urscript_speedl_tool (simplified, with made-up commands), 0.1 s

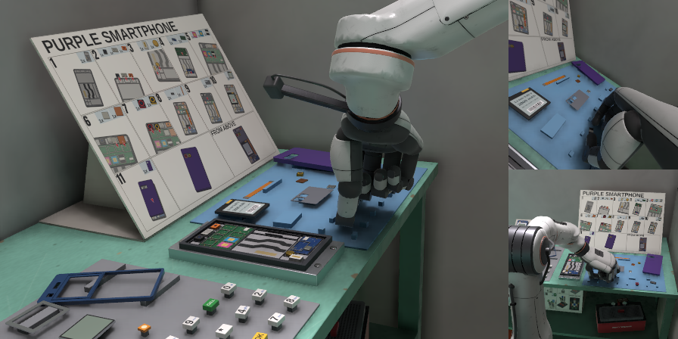R 120 333 807, -11 99 7, 34 -3 94, 8, tips 24 46 155, 25 88 157, 8 61 105, -14 57 93, -31 56 84. Base. Camera 1098, -2 30 95, 100 5 0

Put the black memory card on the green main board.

speedl(in_tool([-0.007, -0.004, 0.003, 0.00, 0.00, 0.00]), a=5)
rq_move(240)
set_thumb([0.000, 0.000, 0.000])
set_index([0.000, 0.000, 0.000])
set_middle([0.000, 0.000, 0.000])
set_ring([0.000, 0.000, 0.000])
set_little([0.000, 0.000, 0.000])
set_base([0.000, 0.000, 0.00])
